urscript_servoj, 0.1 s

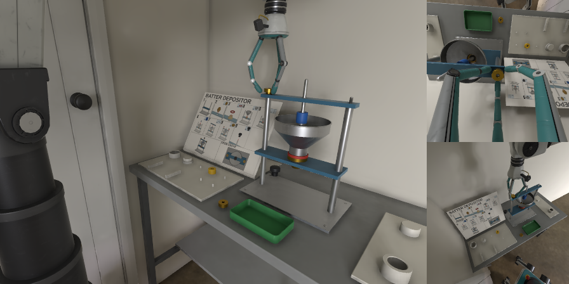R joints 110 63 -114 113 95 -80 7, 529 -344 321, 0 1 -100, 76 65 1, 37, tips 0 -25 199, 22 13 200, -22 12 199. Torso joints 471. Base. Camera -224 -468 402, 88 36 -32, 38 -93 0
servoj([1.9227, 1.0985, -1.9974, 1.9704, 1.6665, -1.4019, 0.1249])
rq_move(200)
set_thumb([0.000, -0.025, 0.199])
set_index([0.022, 0.013, 0.200])
set_middle([-0.022, 0.012, 0.199])
set_torso([0.471])
set_base([0.000, 0.000, 0.0000])

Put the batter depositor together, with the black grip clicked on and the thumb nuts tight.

servoj([1.9116, 1.1007, -1.9820, 1.9727, 1.6600, -1.4095, -0.5000])
rq_move(201)
set_index([0.022, 0.012, 0.200])
set_base([0.000, 0.000, 0.0001])
